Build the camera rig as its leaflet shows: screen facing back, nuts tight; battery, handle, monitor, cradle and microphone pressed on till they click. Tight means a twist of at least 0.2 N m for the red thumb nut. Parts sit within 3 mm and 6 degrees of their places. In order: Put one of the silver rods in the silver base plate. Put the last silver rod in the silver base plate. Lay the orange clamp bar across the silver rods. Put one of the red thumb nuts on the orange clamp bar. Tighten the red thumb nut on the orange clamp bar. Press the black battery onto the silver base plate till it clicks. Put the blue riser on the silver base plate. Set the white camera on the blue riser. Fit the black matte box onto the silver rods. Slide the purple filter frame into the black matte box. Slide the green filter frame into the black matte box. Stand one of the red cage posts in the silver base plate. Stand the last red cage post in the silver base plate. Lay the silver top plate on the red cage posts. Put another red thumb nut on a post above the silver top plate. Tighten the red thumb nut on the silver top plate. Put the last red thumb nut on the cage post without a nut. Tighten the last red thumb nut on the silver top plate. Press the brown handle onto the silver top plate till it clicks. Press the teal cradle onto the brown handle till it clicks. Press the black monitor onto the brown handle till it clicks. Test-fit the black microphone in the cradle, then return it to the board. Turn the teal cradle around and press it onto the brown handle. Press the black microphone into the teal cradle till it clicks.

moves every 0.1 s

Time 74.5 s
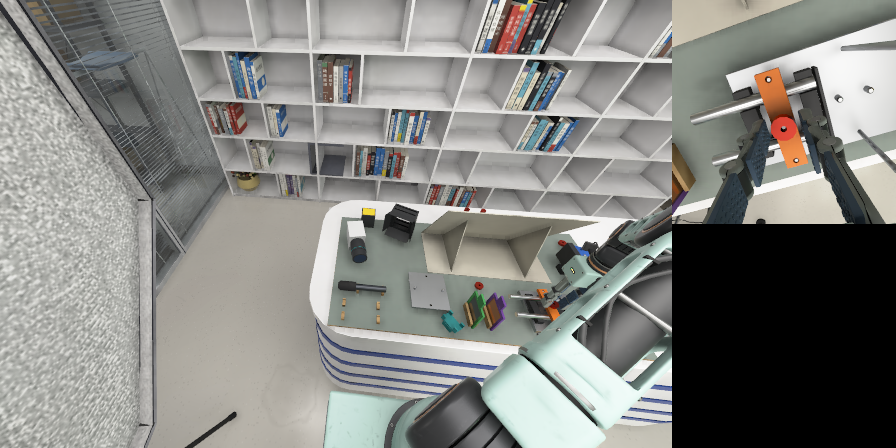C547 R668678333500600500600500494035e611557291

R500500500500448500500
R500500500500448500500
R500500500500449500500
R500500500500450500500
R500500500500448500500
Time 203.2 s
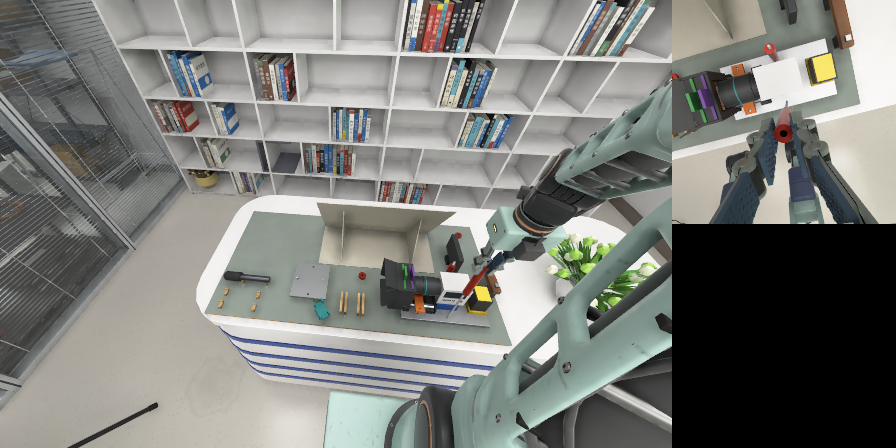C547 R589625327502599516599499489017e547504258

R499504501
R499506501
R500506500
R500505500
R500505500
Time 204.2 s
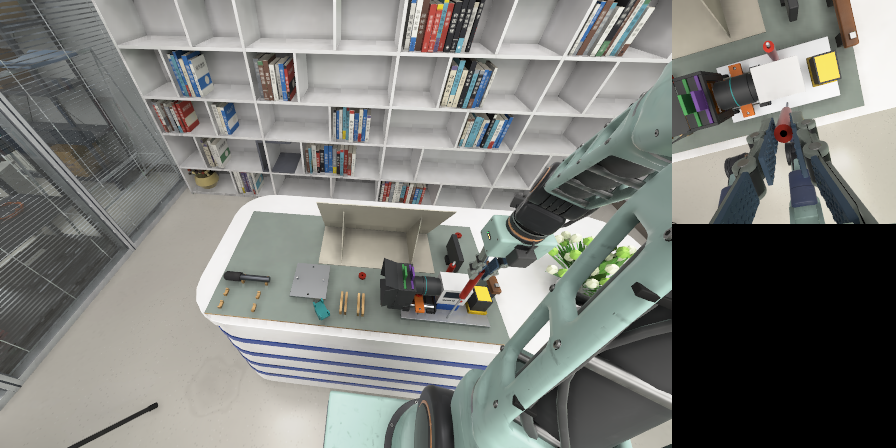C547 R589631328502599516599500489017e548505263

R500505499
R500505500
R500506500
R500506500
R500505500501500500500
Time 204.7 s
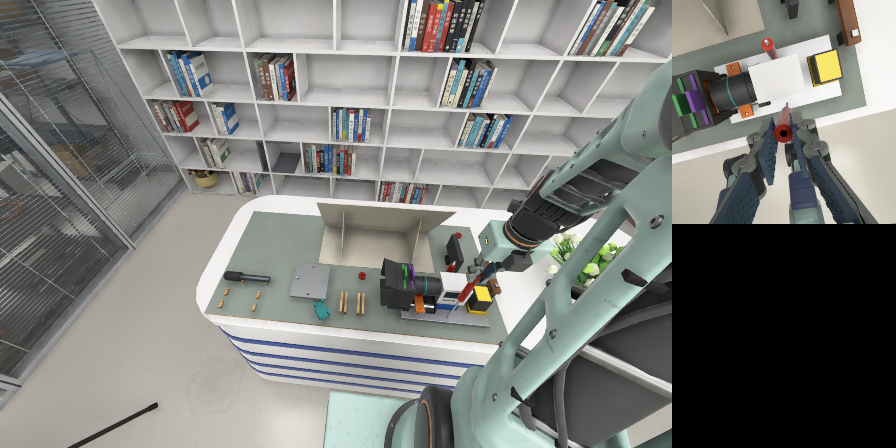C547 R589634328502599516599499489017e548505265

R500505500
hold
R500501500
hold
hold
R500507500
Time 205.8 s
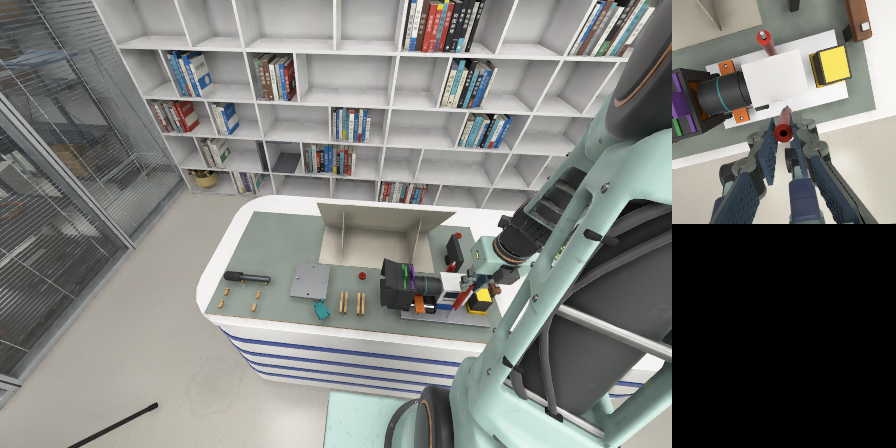C547 R590646328502599517599499489017e551508275

R500522499
R500521500
R500519501
R500518500
R500515500
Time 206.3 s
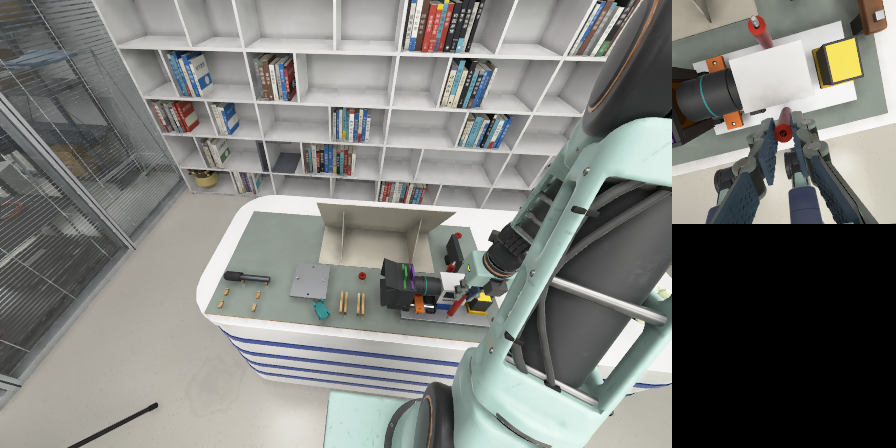C547 R590657328503599517599499489017e557512284

R500512500
R500510500
R500508500
R500506500
R499505500
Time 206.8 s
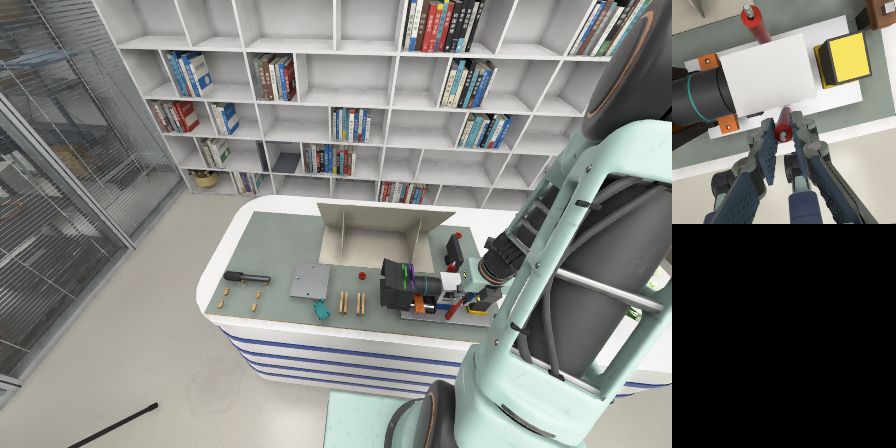C547 R590662327503599517599499489017e561515287

R500503500
hold
R500500500
hold
hold
R500500500500500501515
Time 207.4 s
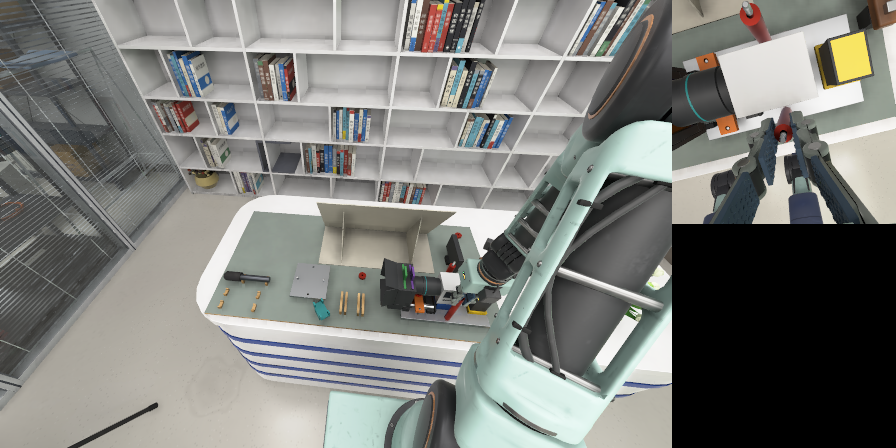C547 R590663327503599517599499489017e562515287

R500500500500500501511
hold
hold
R500495500
R500486500500500499500
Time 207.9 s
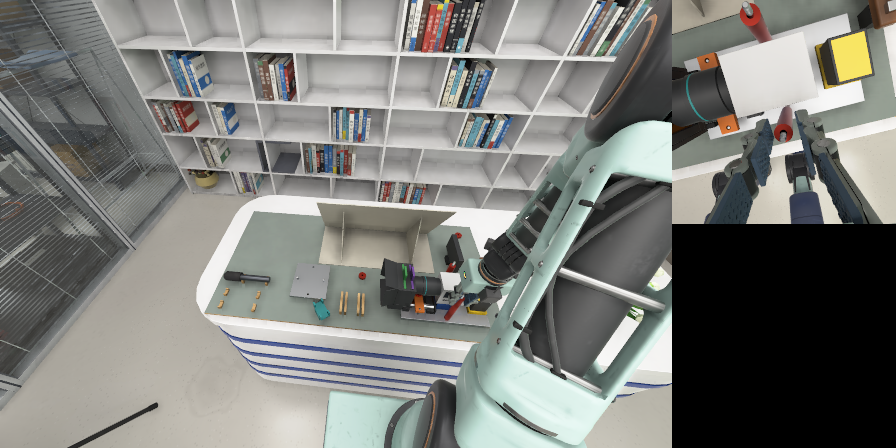C547 R590662327502599517599500489028e562515287

R498476500500500499506
R495466501499500500500
R486464504498500500515
R471469510498500500500
R459478514498500500512
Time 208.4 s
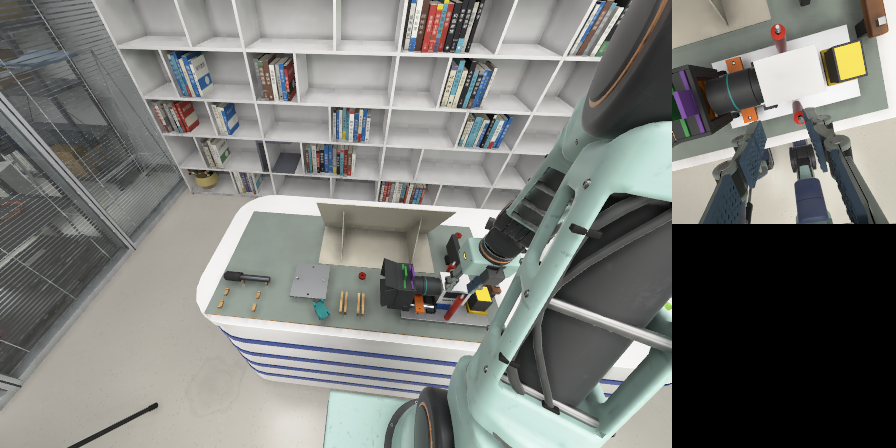C546 R583646330502599515599499489045e548508276

R454486515498500501500
R451492516498500501507
R450496516
R450498516499500501507
R450500516498500501500
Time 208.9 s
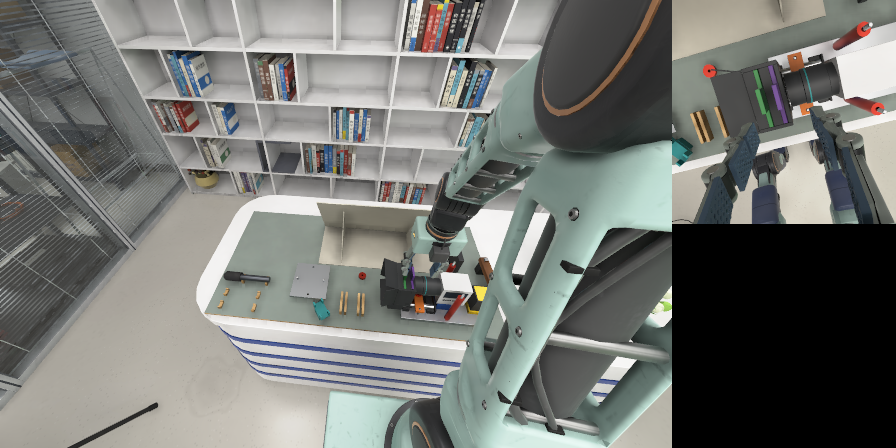C546 R556642338502599512599499489063e539507273

R451500516498500501508
R449500516
R449500516499500501509
R450500515
R450500516499500501509e477508511
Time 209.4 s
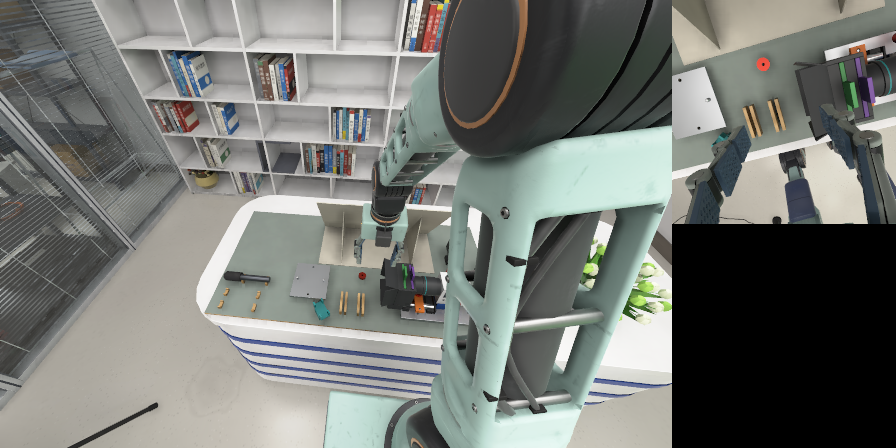C547 R530642347502600509599499489079e530510279

R449500516499500501500
R451503516499500501509
R451506516498500501500
R452512515498500501512
R454519514498499501500
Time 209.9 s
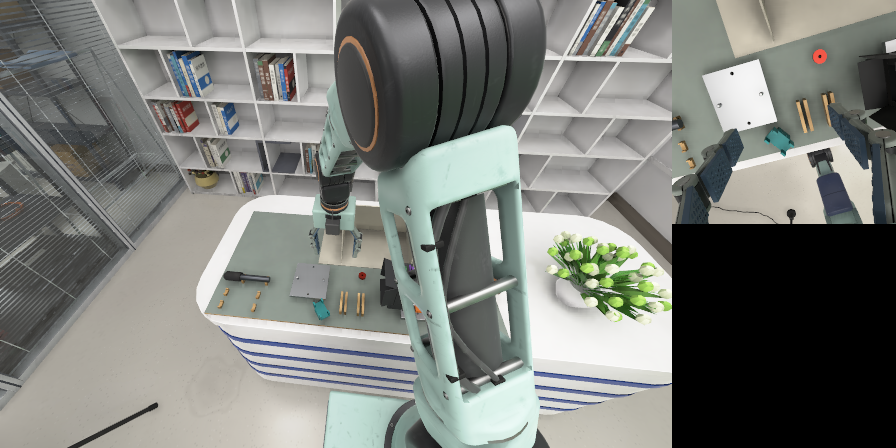C547 R502644356501600505599499488099e516517288

R460528513499499501514
R465536511499500501500
R473542508499500501513
R481547506499500501500
R489549504499500501510
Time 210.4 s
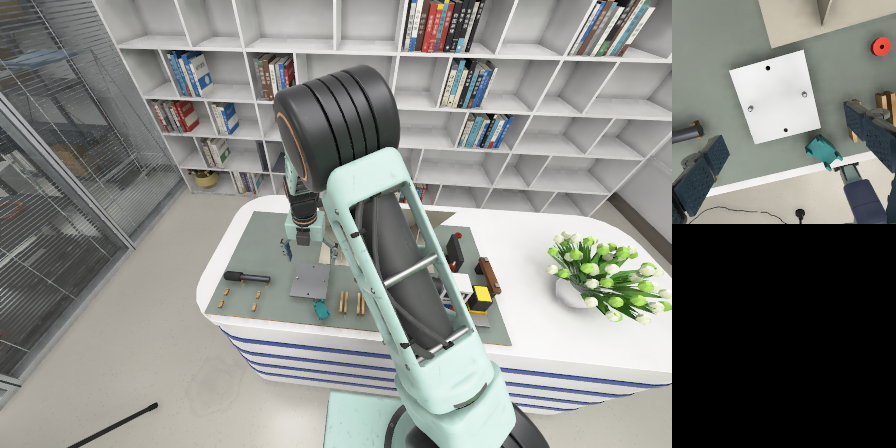C547 R485664361501600501599499489122e503532302

R496548502499500501500
R499540501499500501504
R501529500
R500516500
R501506500
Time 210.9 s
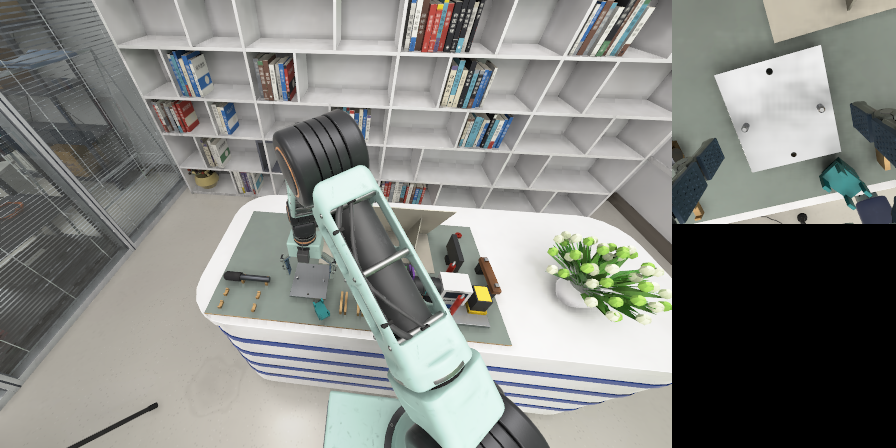C547 R484683362501600499599499489131e500544311

hold
hold
hold
R500507500
R499514501
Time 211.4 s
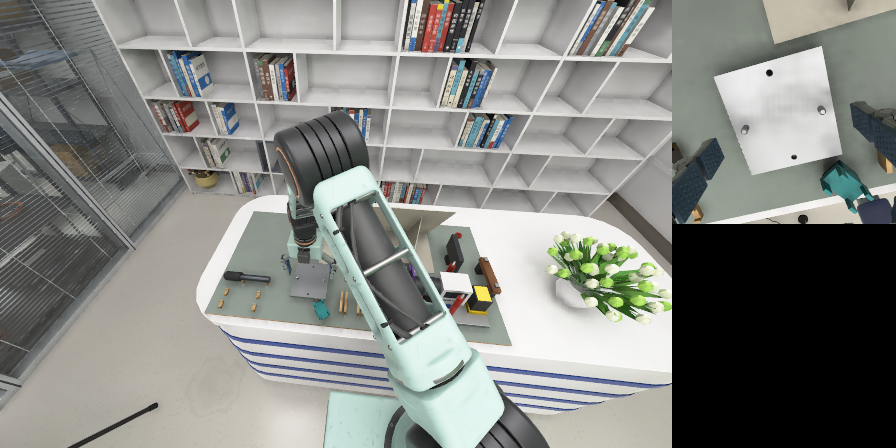C546 R484684362500600500599500489131e500545311

R499519501
R500519501
R500518500
R500515500
R499508500
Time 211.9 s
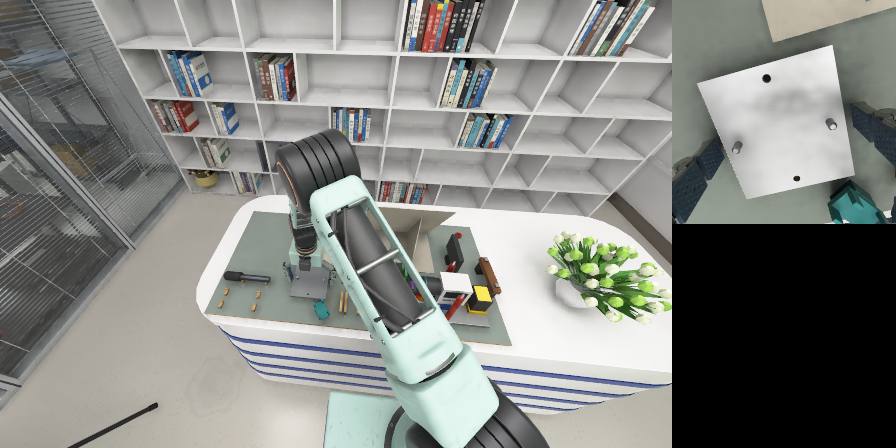C547 R484694362501600499599499489131e498552315

R500503500
hold
R500500500500500501477
hold
hold
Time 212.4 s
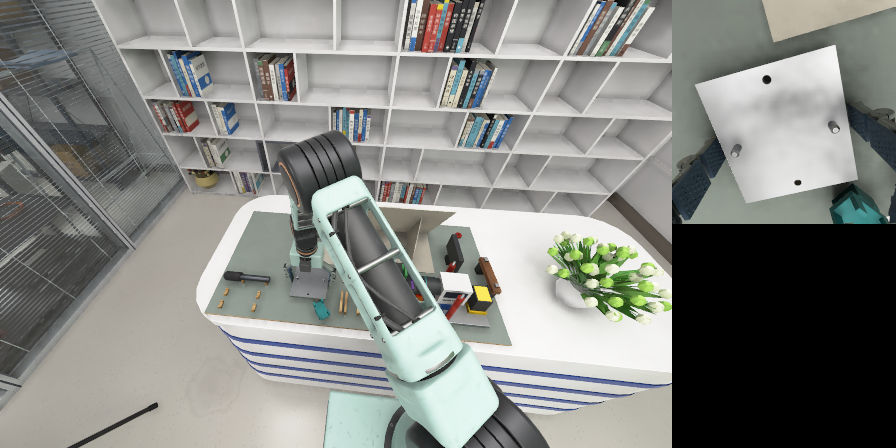C547 R484695362500600500599500489122e499552316

hold
hold
hold
hold
hold
R500491500
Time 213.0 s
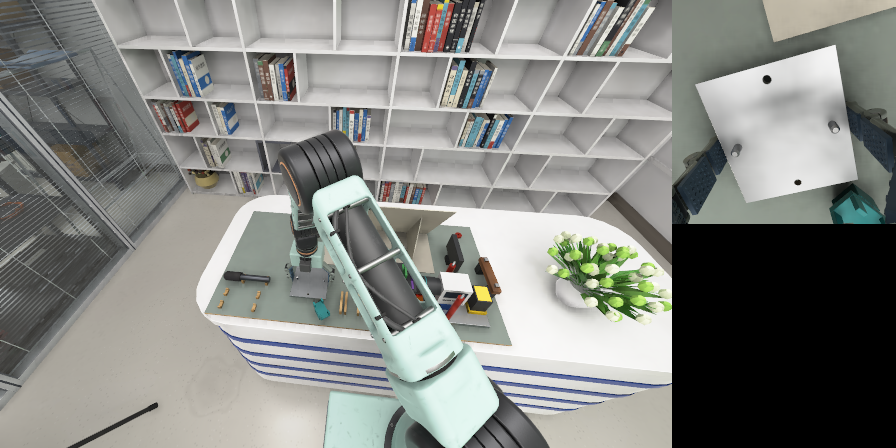C547 R484694362499600500599500489119e499552316

R500479500
R500465500
R500454500
R503447500
R507447498
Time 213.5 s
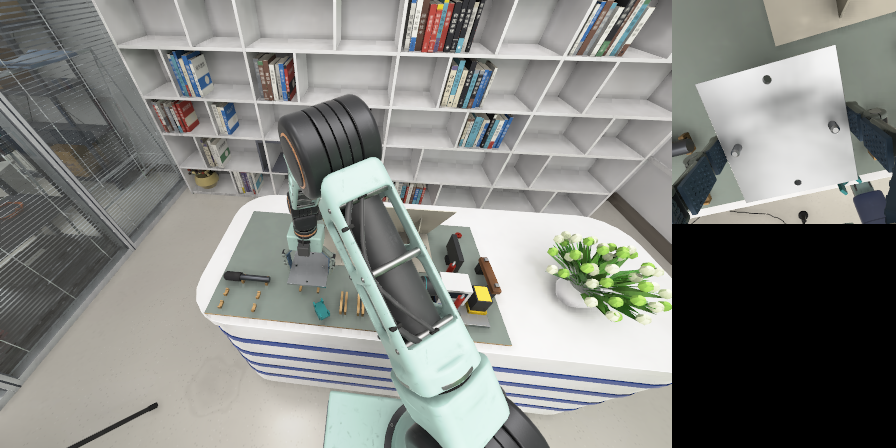C547 R485672362499600500599501489119e502539308

R514448497
R522451496
R531459495
R538467493
R545474492
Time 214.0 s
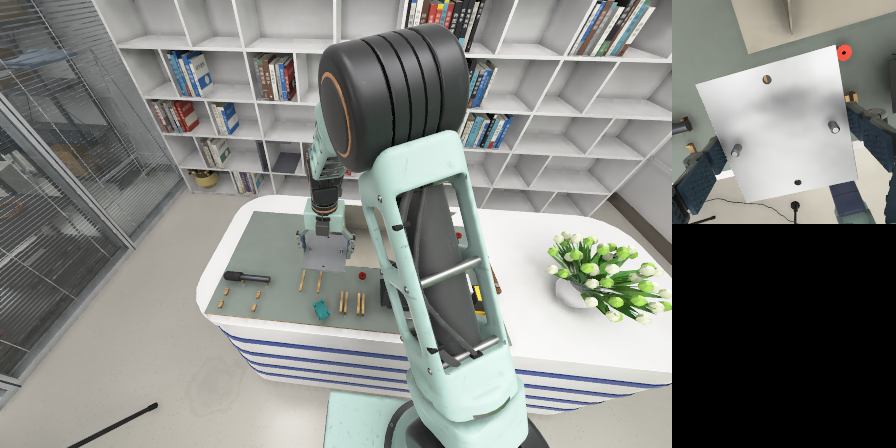C547 R500650359499600500599501489119e514522296

R549482491e522484486
R551491490e520488490
R553495490
R552497491
R551499490
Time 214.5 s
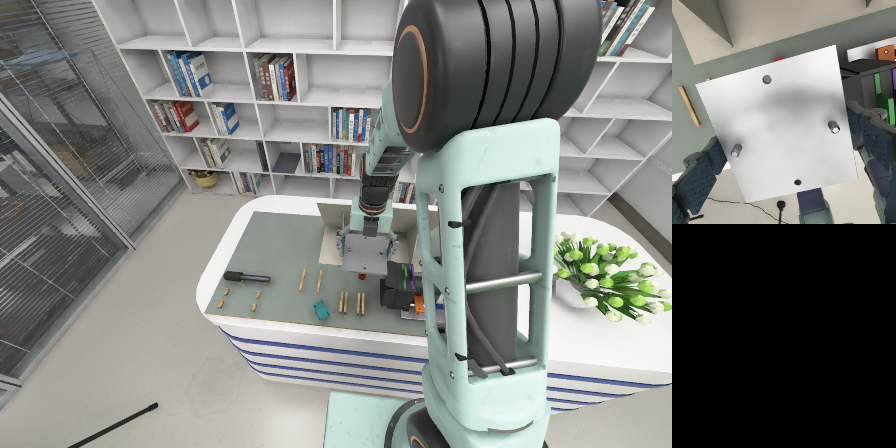C547 R528646353499600500599501489119e527516291

R553499490
R553499490
R553499490
R551499491
R552500490
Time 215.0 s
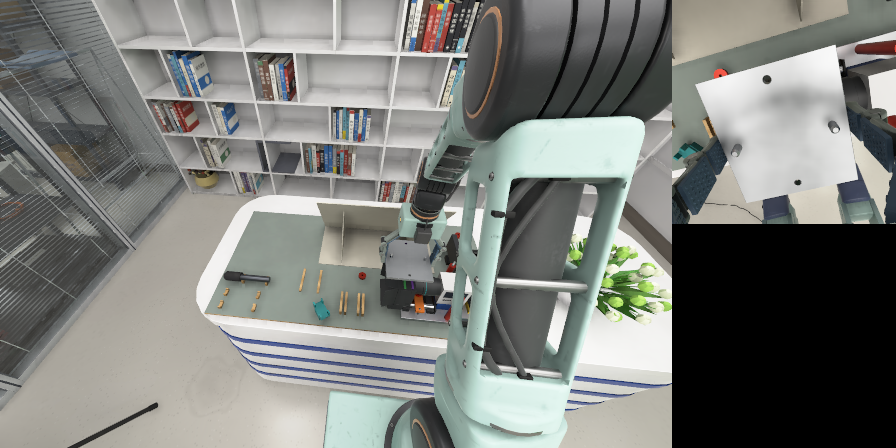C547 R557646348499600500599501489119e538514289

R553500490
R552502490
R552504490
R549507491
R544510492
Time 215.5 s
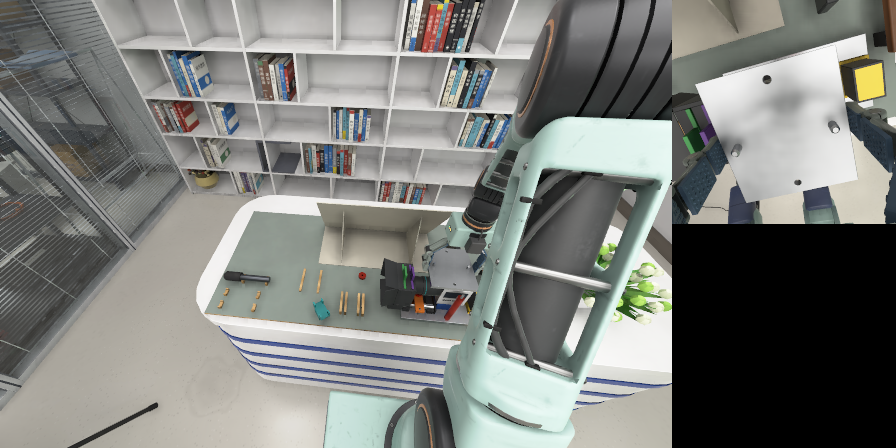C547 R585649343498600500599502489119e550516292

R530513494
R515513497
R506507499
hold
hold
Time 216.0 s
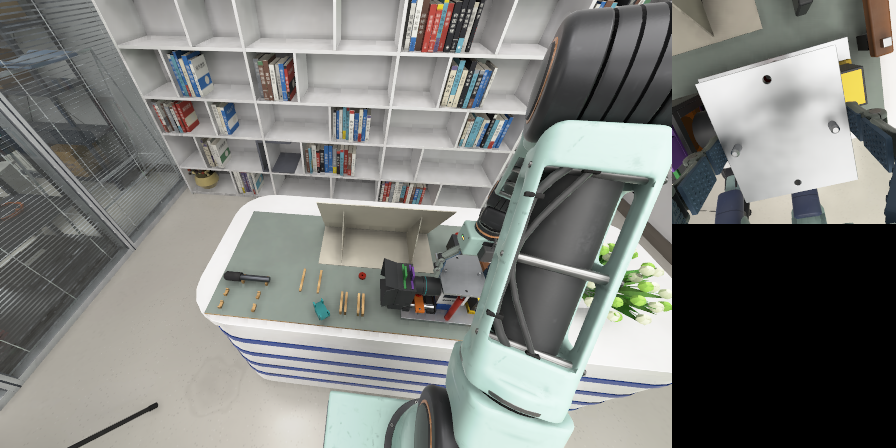C547 R591654341499600500599501489119e555519296

R500499500
hold
R499501500
R499503500
R499504500
R500505499
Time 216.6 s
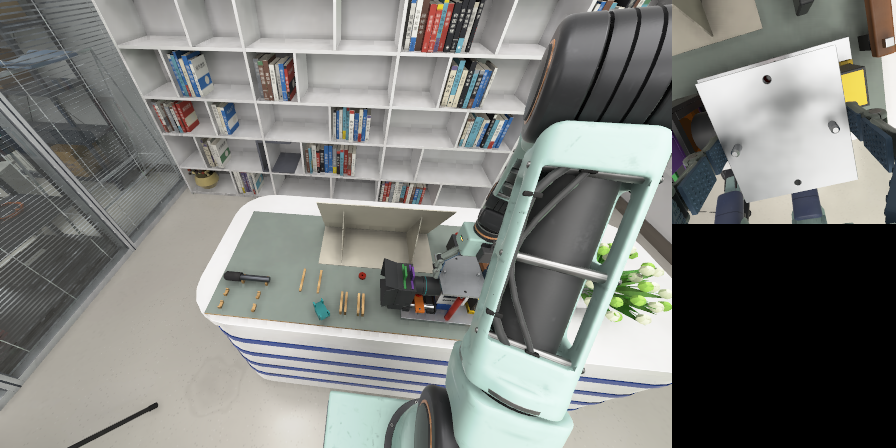C547 R591655341499600500599501489119e556519296

R500505499
R500505500e499504505
R500504500
R500504500
R500505500
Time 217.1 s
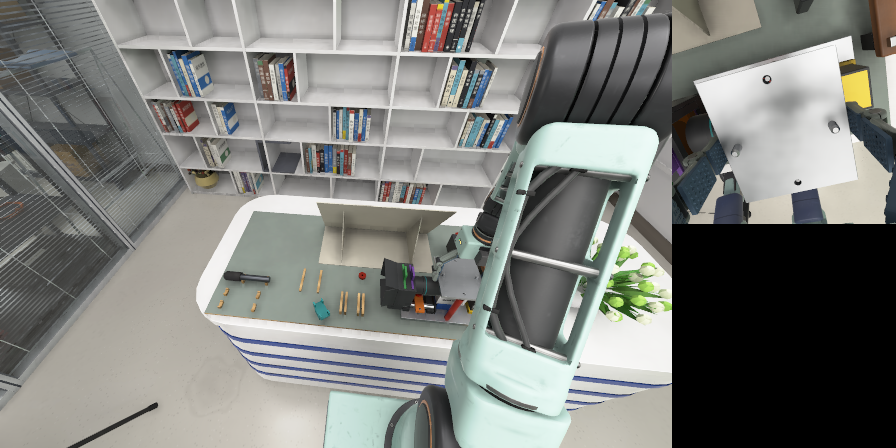C547 R591658341499600500599501489119e556521298

R500505500
R499504500
R500504499
R500503500
R500499500
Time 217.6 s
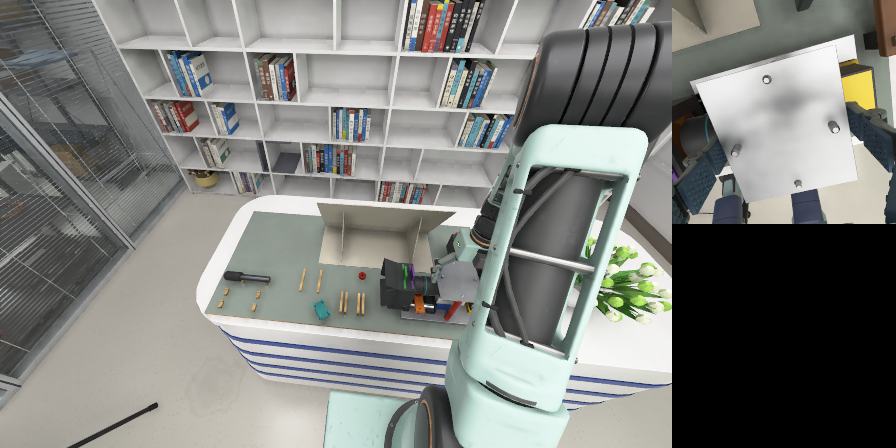C547 R591661341499600500599501489119e557522300

hold
hold
hold
hold
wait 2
R500497500
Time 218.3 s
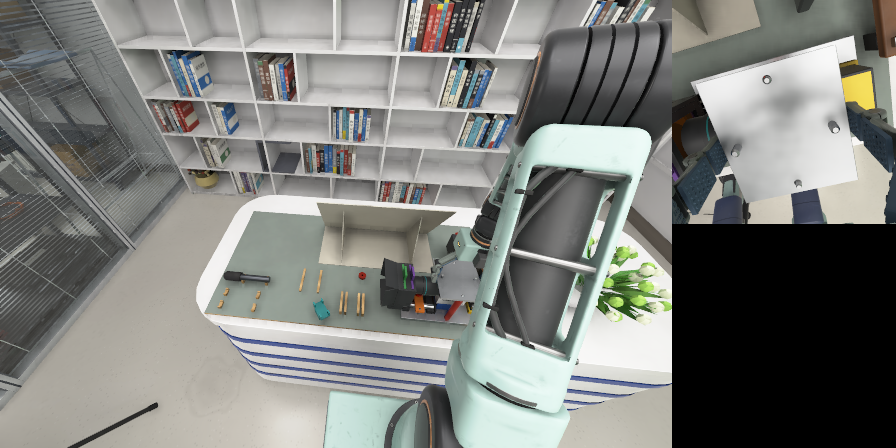C547 R591660341499600500599501489119e556522300

R501495500
R501498499
R500503499
R500505500
hold
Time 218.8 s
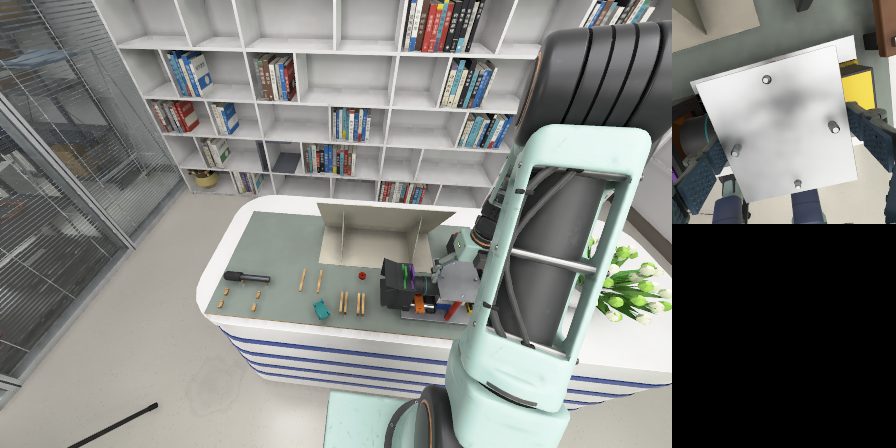C547 R591661341499600500599501489119e557522300

R500500500
hold
hold
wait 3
R499499500
hold
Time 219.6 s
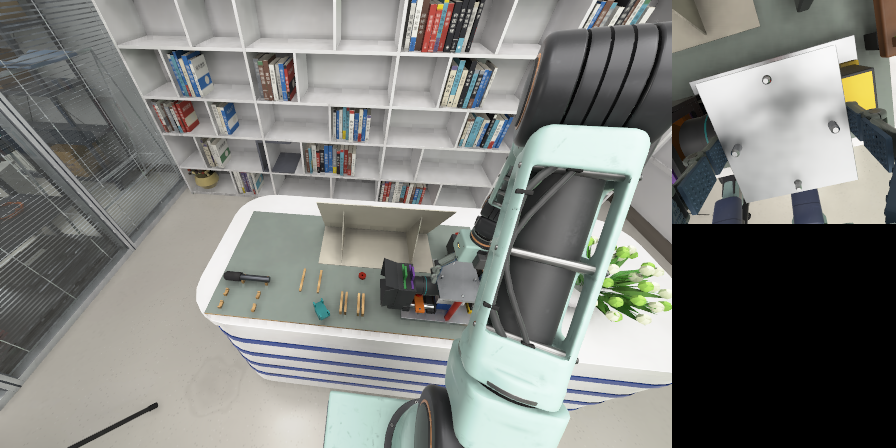C547 R591661341499600500599501489119e557522300

hold
hold
R500500500500500500514
R500500500500500500511
hold
hold
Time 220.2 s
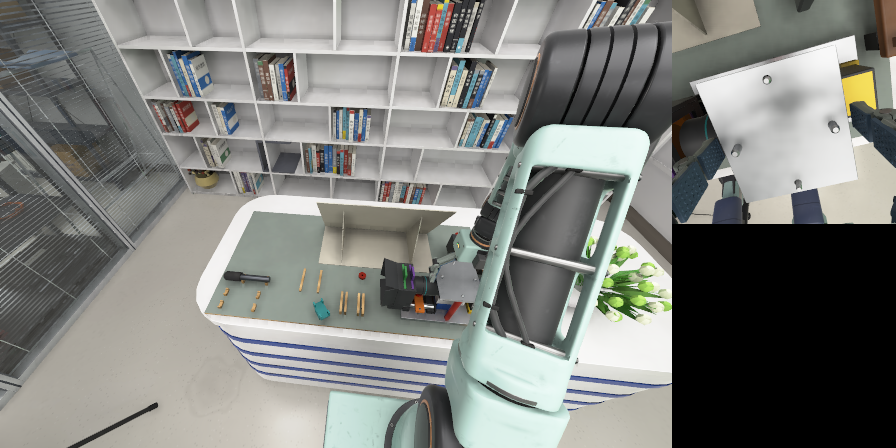C547 R591661341499600500599501489130e557522300

R500496500
R500487499
R497475500500500500490
R492465501500502500500
R482464503500504500482
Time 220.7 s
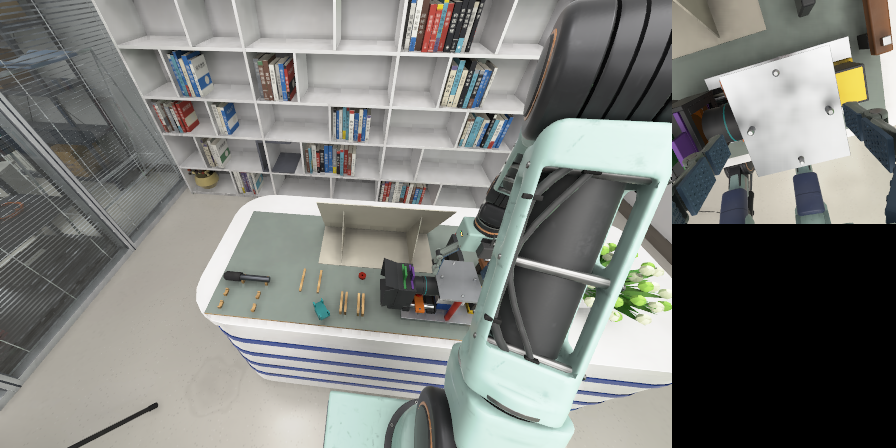C547 R589649342499600501599501487118e553517294

R466471504499504500500
R453480506499504500484
R447487508500503500500
R447493508500503500490
R445497508499503501500
